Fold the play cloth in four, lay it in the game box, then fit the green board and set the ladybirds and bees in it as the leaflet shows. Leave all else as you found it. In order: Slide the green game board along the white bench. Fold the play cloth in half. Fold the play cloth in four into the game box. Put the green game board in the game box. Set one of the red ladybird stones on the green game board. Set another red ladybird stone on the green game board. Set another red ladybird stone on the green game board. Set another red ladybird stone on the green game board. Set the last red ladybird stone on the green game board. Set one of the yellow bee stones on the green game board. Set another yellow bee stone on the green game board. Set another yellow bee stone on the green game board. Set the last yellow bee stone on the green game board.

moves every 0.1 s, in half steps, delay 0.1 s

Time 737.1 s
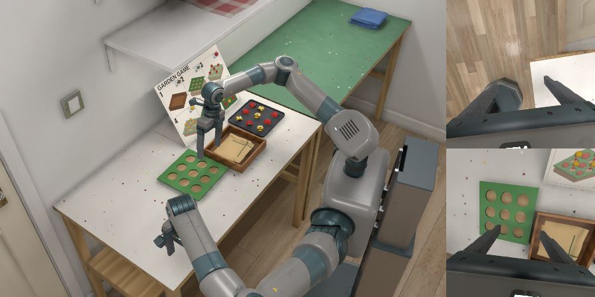C544 R476826581494599489557512582109e548763631 L469806441500600500420500560128e511742367

R434516451519500490500
R464510475
hold
R497500500502500501500
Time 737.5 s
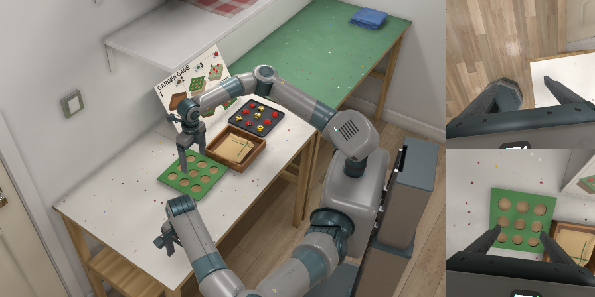C544 R465828572501600500557500582109e537762618 L468806441500600500420500560128e511742367

hold
hold
hold
hold
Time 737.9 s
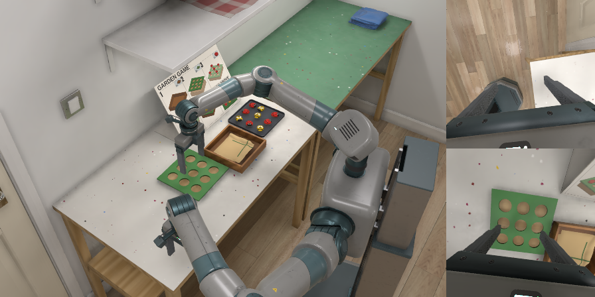C544 R465829572500600500557500582109e537762617 L469806441500600500420500560128e511742367

R503498503
hold
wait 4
R503498503
R505498504
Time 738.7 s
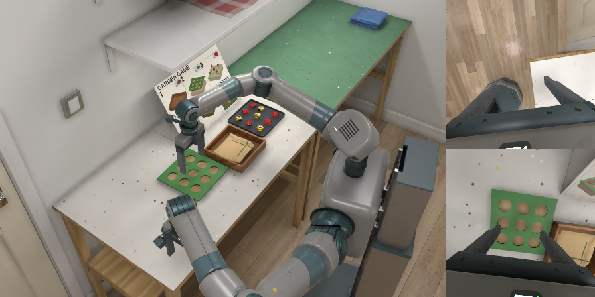C544 R465829572500600500557500582109e537762618 L469806441500600500420500560128e511742367

hold
hold
hold
R503518500
R503538500
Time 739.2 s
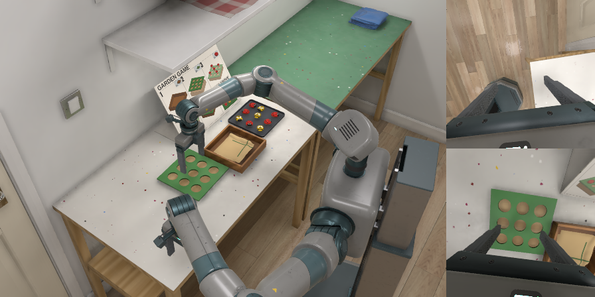C544 R465829572500600500557500582109e537762618 L469806441500600500420500560128e511742367

R503556500
R503560500
R503554500
R503542500
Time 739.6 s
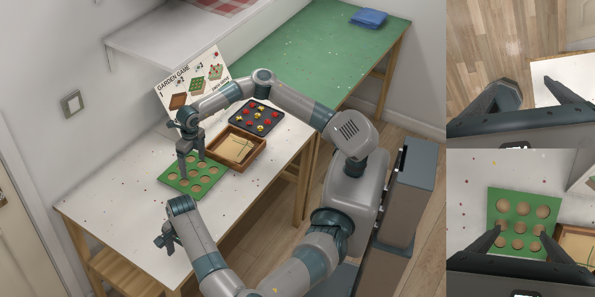C544 R465838572500600500557500582109e536768619 L469806441500600500420500560128e511742367

R503532500
R503522500
hold
R503504500500500500461
